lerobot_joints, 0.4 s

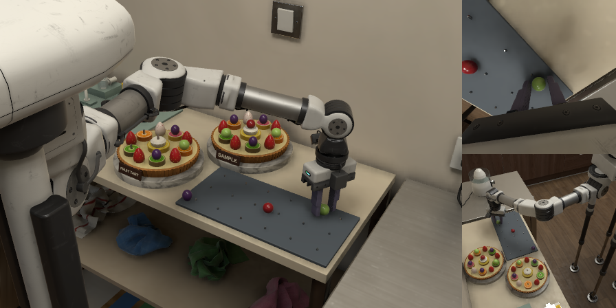R joints -17 92 101 81 86 79 57, 782 -228 24, 0 0 -100, 86 -50 0, 34. Torso joints 679. Base. Camera -147 -550 729, 73 45 -51, 54 -84 3
{"j1.pos": -17.2, "j2.pos": 91.9, "j3.pos": 101.5, "j4.pos": 81.4, "j5.pos": 86.1, "j6.pos": 78.9, "j7.pos": 56.7, "grip.pos": 31, "t1.pos": 678.9, "forward.pos": 0.0, "left.pos": 0.0, "turn_left.pos": 0.0}

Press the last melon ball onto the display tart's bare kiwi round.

{"j1.pos": -17.2, "j2.pos": 91.9, "j3.pos": 101.5, "j4.pos": 81.4, "j5.pos": 86.2, "j6.pos": 78.9, "j7.pos": 56.7, "grip.pos": 11, "t1.pos": 678.9, "forward.pos": 0.1, "left.pos": 0.1, "turn_left.pos": 0.0}
